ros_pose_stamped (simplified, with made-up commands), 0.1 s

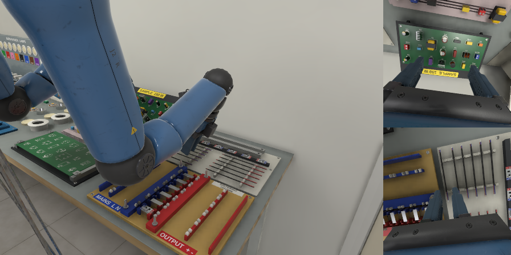R 487 -130 869, -2 34 -94, 100 4 0, 23. L 551 239 985, 50 3 -87, -1 100 3, 94. Base. Camera -60 -505 1223, 76 51 -40, 58 -82 5
right_pose: {position: {x: 0.4869, y: -0.1304, z: 0.8687}, orientation: {x: -0.681, y: -0.712, z: -0.118, w: 0.127}}
right_gripper: {position: 0.0233}
left_pose: {position: {x: 0.5510, y: 0.2391, z: 0.9855}, orientation: {x: -0.001, y: 0.966, z: 0.014, w: 0.259}}
left_gripper: {position: 0.0940}
base: {forward: 0.0000, left: 0.0000, turn_left: 0.000}

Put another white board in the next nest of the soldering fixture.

right_pose: {position: {x: 0.5373, y: -0.1202, z: 0.8684}, orientation: {x: -0.681, y: -0.712, z: -0.120, w: 0.124}}
left_pose: {position: {x: 0.5508, y: 0.2394, z: 0.9857}, orientation: {x: -0.001, y: 0.966, z: 0.014, w: 0.259}}
base: {forward: -0.0001, left: 0.0000, turn_left: 0.000}
